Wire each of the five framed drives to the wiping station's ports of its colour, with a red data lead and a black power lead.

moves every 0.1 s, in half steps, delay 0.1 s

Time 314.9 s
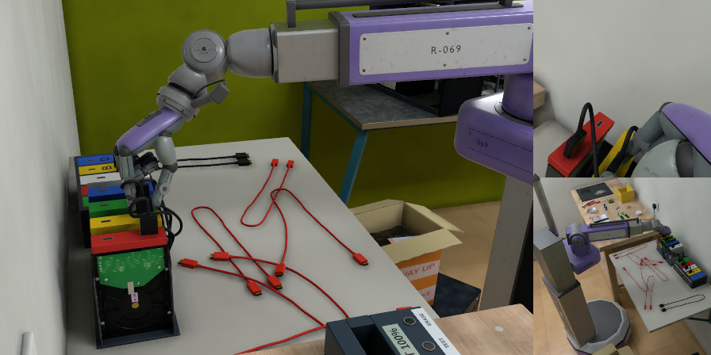C526 R460610446508596473410495456000t522539620i515570623m507532570r492529564l483531556e504563477

R500518500502496499500
hold
hold
R503518501502498499500i509453480
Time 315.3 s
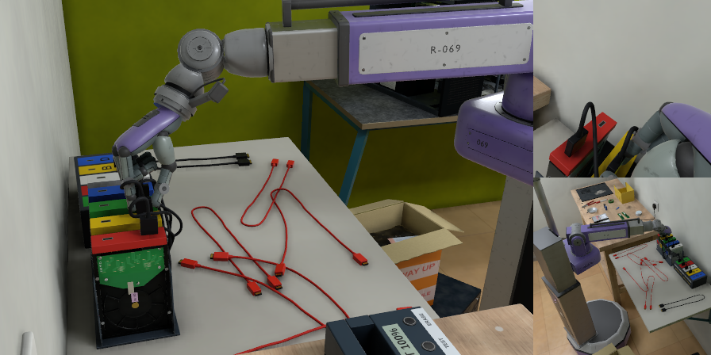C526 R460610446509596473412495453000t523539620i515570623m507532570r492529563l483531556e503563478

R505518502502496499500
R505518502502492499500
R505518502501490497500
R505518502501490497500
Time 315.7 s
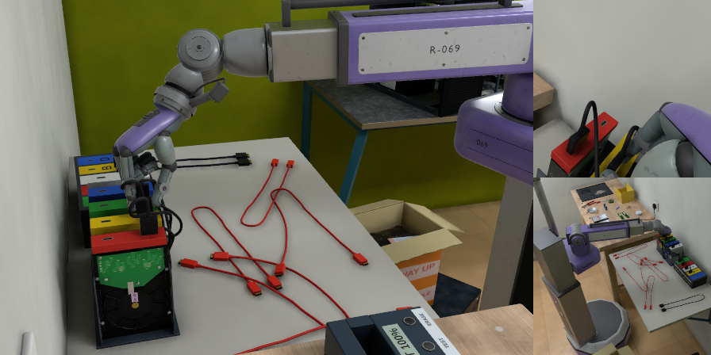C526 R460611446509596474413495451000t523540619i514571623m507532570r492529563l483531556e503563478

hold
R505518502502502499500
R507518501502508499500
R507518501501512497500
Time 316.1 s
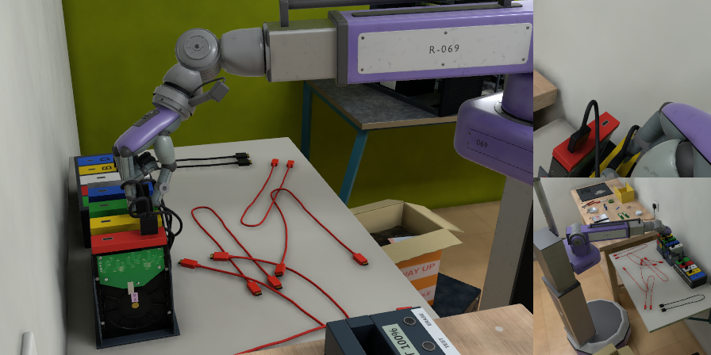C526 R460611447510596474414495449000t523541619i514572623m507532570r492529563l483531556e502563479

R506518499501514497500
hold
R505520502
R503520501501494497500
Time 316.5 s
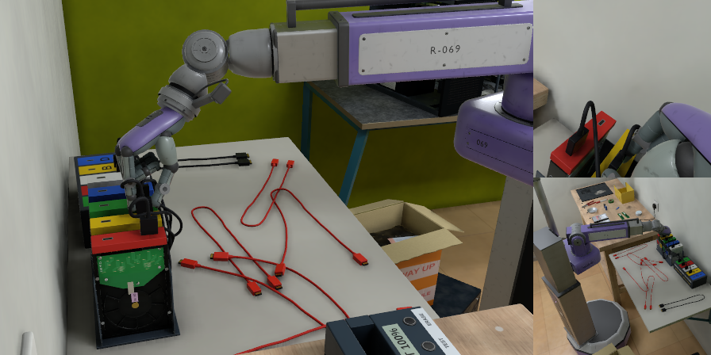C526 R461611447508596473410495456000t522542619i514573623m507532570r492529564l483531556e505563478

R503520501501488497500
R503520501502486499500
R503520501502486499500
R503522501501490497500
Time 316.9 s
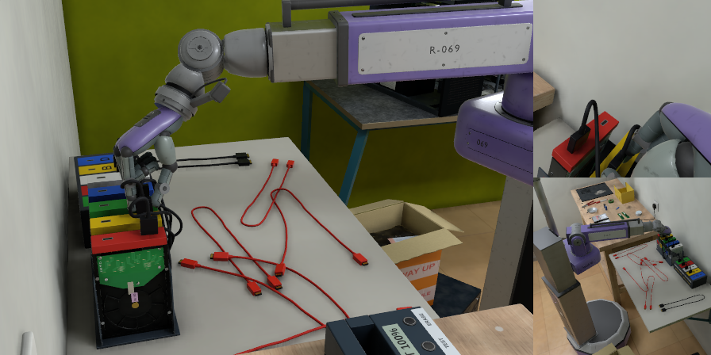C526 R461611447509596474414495450000t523542619i514573623m507532570r492529563l483531556e503563479

hold
R504522500501502497500
R506522499501508497500
hold
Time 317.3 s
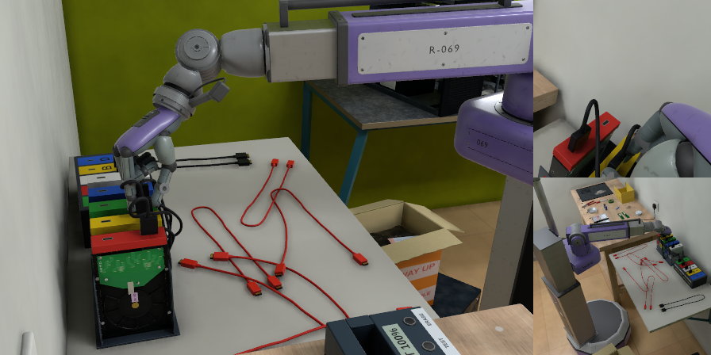C526 R460611447510596473414494449000t523542619i514573623m507532570r492529563l483531556e502564479

hold
hold
R504518500508500498500t498531481i509451480
R504516498513500500500t498530482i509452481
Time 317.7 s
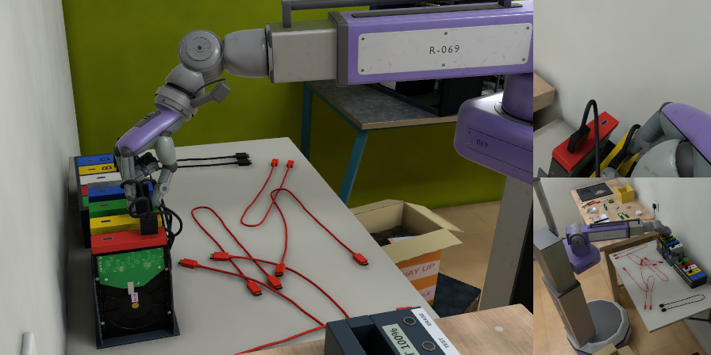C526 R461611447509596473413495451000t523542619i514573623m507532570r492529563l483531556e503564479

R505514497516500501500
R505514497514500502500t498529482i509453482
R505514497515500504500
R504514498517498503500t498529483i509454483
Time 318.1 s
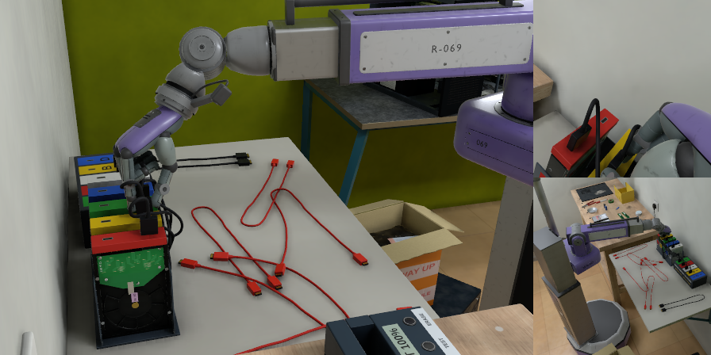C526 R460611447507598481413497451000t523542619i514573623m507532570r492529563l483531556e504562476

R504514498516498501500
R504514498514500502500
R504514500510500502500
hold
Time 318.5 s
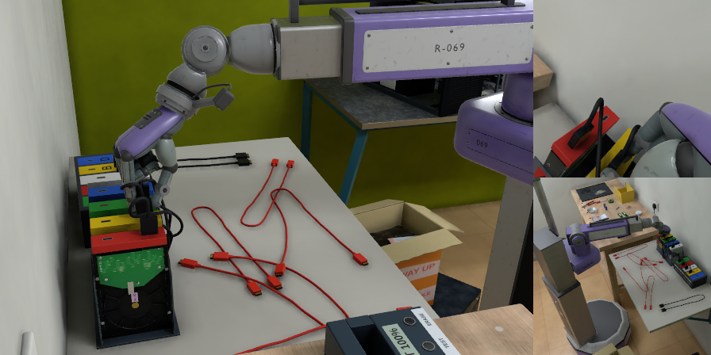C526 R461610446505599490413499451000t523542619i514573623m507532570r492529563l483531556e505560472

hold
R504514505
hold
R505514506504496498500
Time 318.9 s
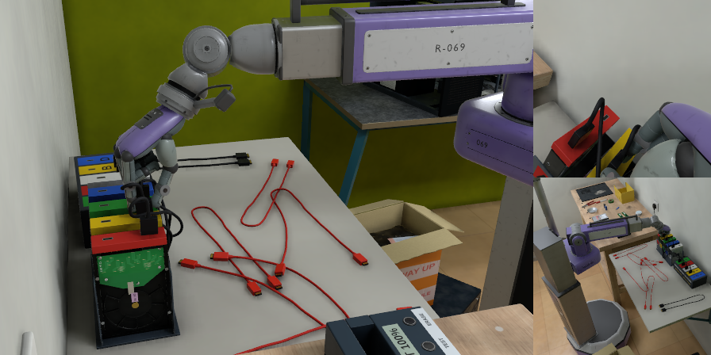C526 R461610446504599491413499450000t523542619i514573623m507532570r492529563l483531556e506560471

R505514506504494498500
R505516506504492498500
hold
R507516506501500497500
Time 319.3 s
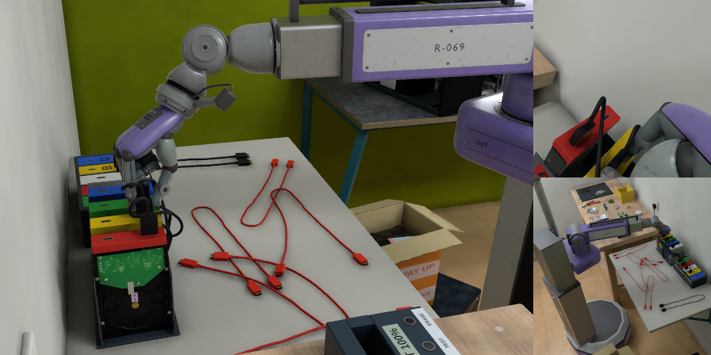C526 R461610447504600491415499447000t524543619i514574623m507532570r492529563l483531556e505560472

R507516506501508497500
R507516506501512497500
R508516503504514498500t497527483
R508516503504510498500
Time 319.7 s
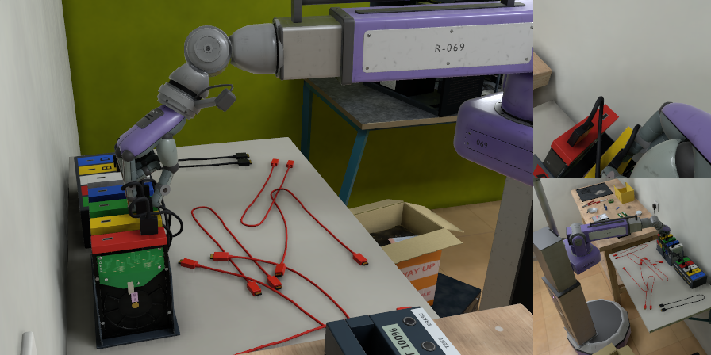C526 R461610447504599490413499451000t523543619i514574623m507532570r492529563l483531556e506560472

hold
R504518505503494496500
R504518505503488496500
R504518505503484496500
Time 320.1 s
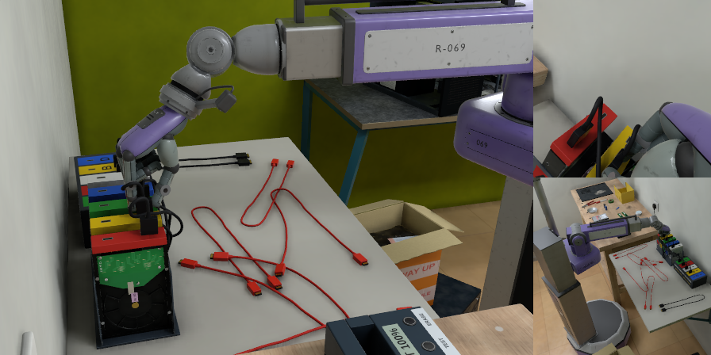C526 R461610447504600491411499454000t522543619i514574623m507532570r492529564l483531556e507560471

R504518505504486498500
R504518505504490498500
hold
R506518504501504497500
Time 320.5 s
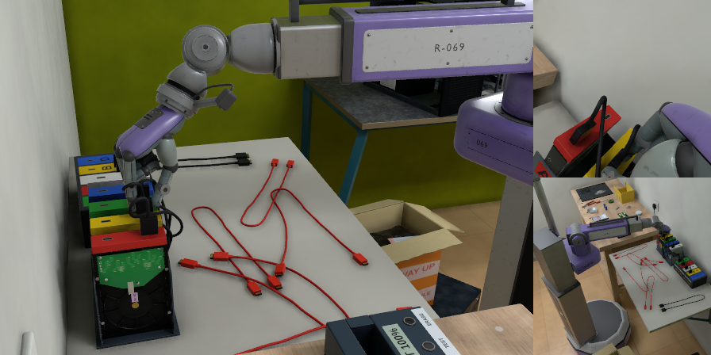C526 R461610447504600492415499447000t523543619i514574623m507532570r492529563l483531556e505560472

R506518504501508497500
R506518504503508496500
hold
hold
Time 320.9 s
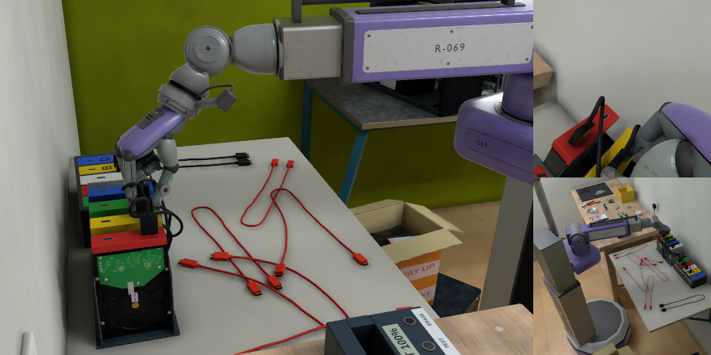C526 R461610447504599491413499450000t523543619i514574623m507532570r492529563l483531556e506560472

hold
R505518506
hold
R504518509503496496500
R504518509503492496500
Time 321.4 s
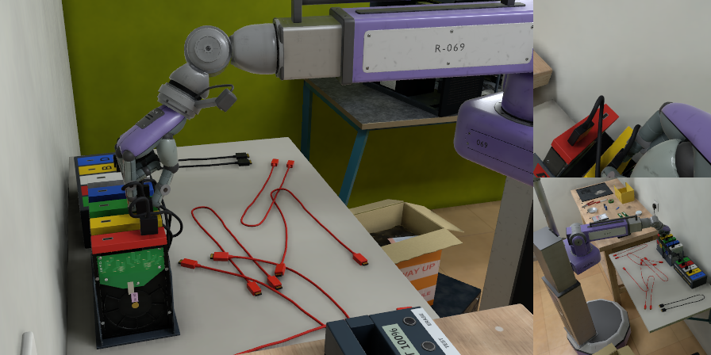C526 R461610447504600491413499451000t523543619i514574623m507532570r492529563l483531556e506560472

R504518509503490496500
R504518509504492498500
R505518506504500498500
R507518506503508496500
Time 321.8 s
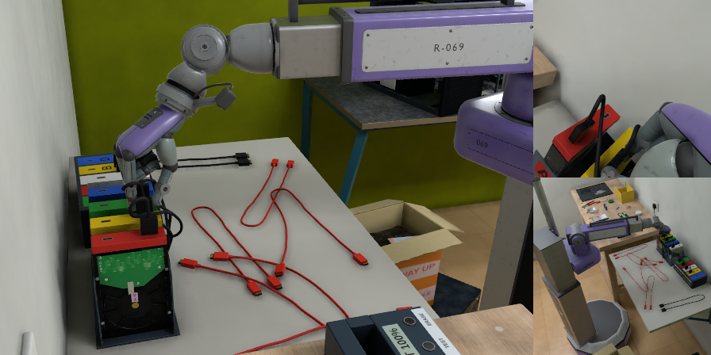C526 R461610447504600491415499447000t524543619i514574623m507532570r492529563l483531556e505560473

R508518503503514496500
R509518505503514496500
R507518506503510496500
hold
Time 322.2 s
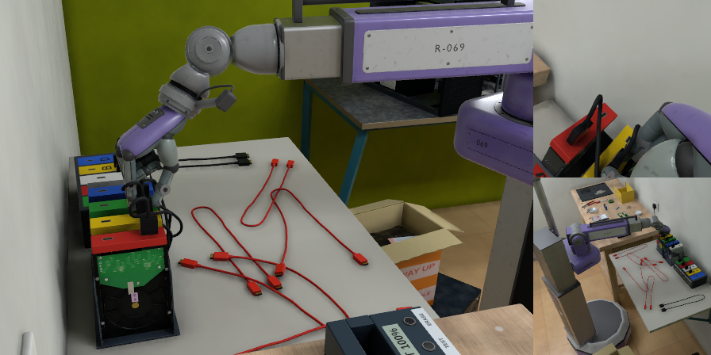C526 R461610447504600491412499452000t523543619i514574623m507532570r492529563l483531556e507560472

R505518506504496498500
R505518506504488498500
R505518506504484498500
R504518505503484496500
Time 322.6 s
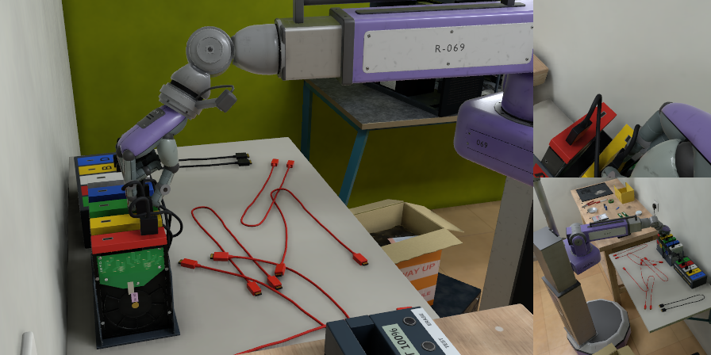C526 R461611447504600491412499453000t523543619i514575623m507532570r492529563l483531556e506560472

hold
hold
R507518506503504496500
R507518506503510496500
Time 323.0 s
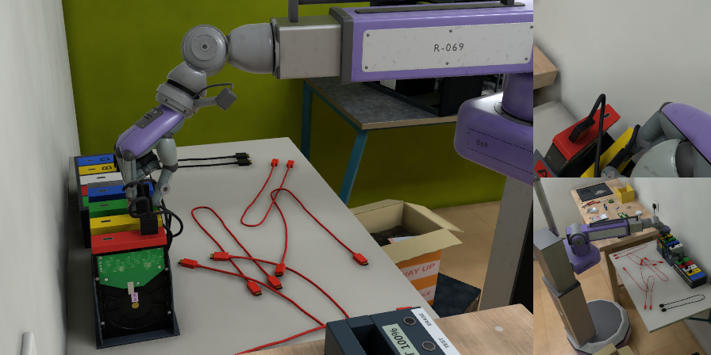C526 R461611447504600491416499447000t523543619i514574623m507532570r492529563l483531556e505560473

hold
hold
hold
R503514501t498523486i508456485m500500501r499500501l500500502
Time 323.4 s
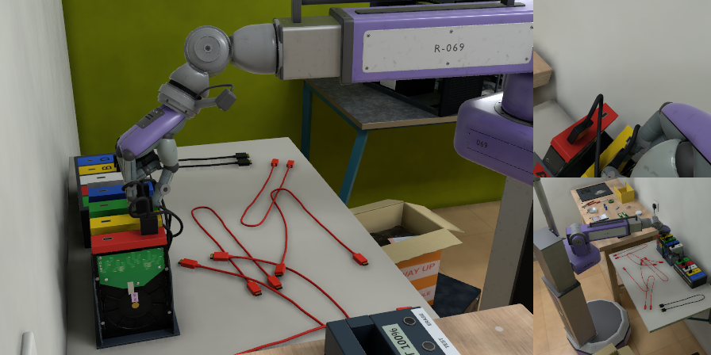C526 R461611447504599491413499451000t523543619i514574623m507532570r492529563l483531556e506560472

R499508498t494506496i504472494m500501507r499501505
R496506497t492485502i501493499m500503514r499501507l500500509
R495504498t492479503i501502500m500503510r499502511l500501512
R496500497t493478503m500502505r500502510
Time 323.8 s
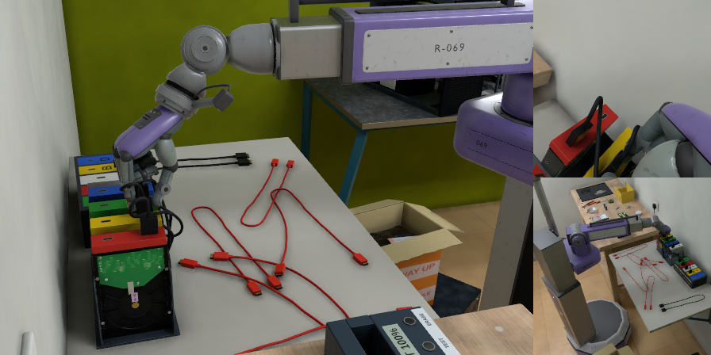C526 R460611447505600492413500450003t519535620i514572623m507534580r492530569l482531562e505560472

R497498499t498487501i501503500m500501504r500502509
R497498499t499496500m499502504r500502506
R497500499i500501500m499502505r499501506l500501502
Rt500501500m499502505
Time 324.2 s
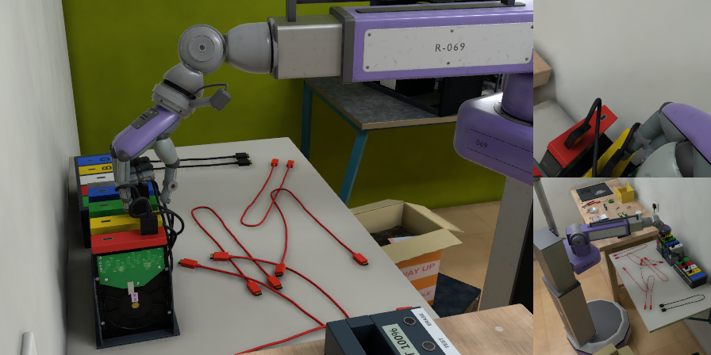C526 R459610446505600492413501450022t515519622i515575623m507535584r492531578l482532569e504560471

R500500500
R498496501m500500501r500501502
R499488503i499499500m500500499r500501501
R499478503r500501500
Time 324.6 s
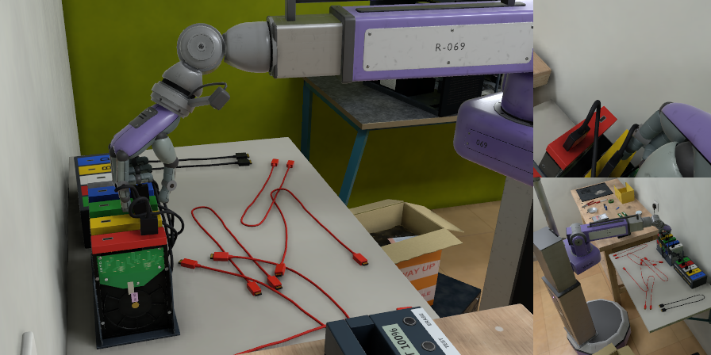C526 R459610446505600492413501450022t515520622i515576623m506537589r491532580l482532570e504559471

R499466503i500499500
R499448503m500500499r500500499
R500438504r500499498
R499454503r500499498
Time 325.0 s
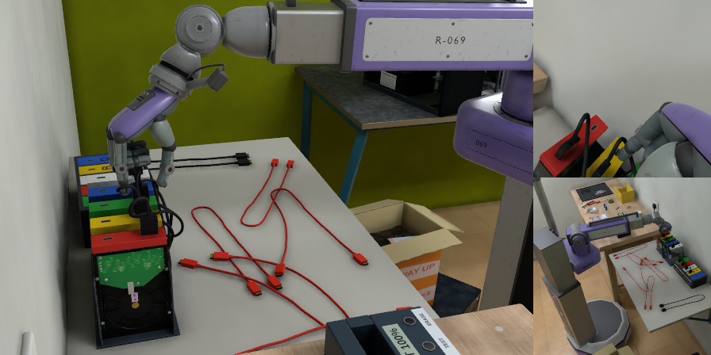C526 R459602447505600492413501450021t515520622i515575623m506537587r491532580l482532570e503554471

hold
R500496500
hold
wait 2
R500510500501514502500t500501500i500497500
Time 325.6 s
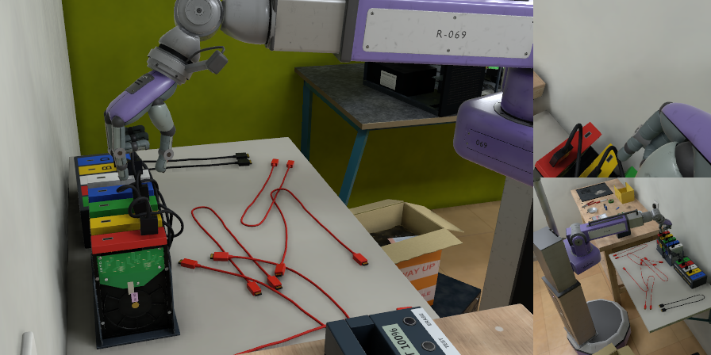C526 R459598447505600492413501450021t515520622i515575623m506537587r491532579l482532570e503549471

R497522499501526502500i500498500
R498528496499534503500t501511498i501488499m500499498r500499497l501500499
R496528497499532503500t500501500i499499500m501500500r500500499l501500500
R500532496501522502500t500501500i500498500
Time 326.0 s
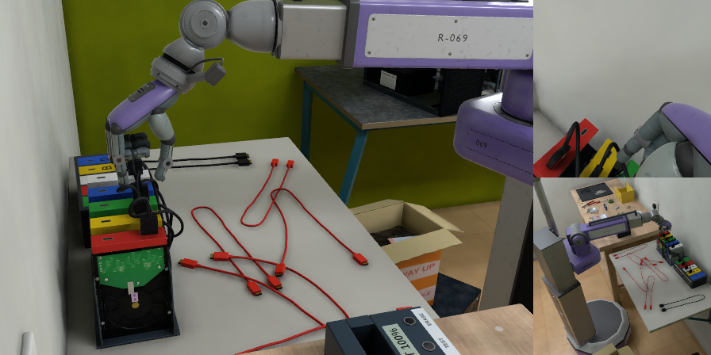C526 R458601446503600491407500463016t515522622i516571623m506537586r491531579l482532570e506552468

R501534493500510500500i499504500m500500501
R503530492i500502500l500500501
R505524491
R505514491
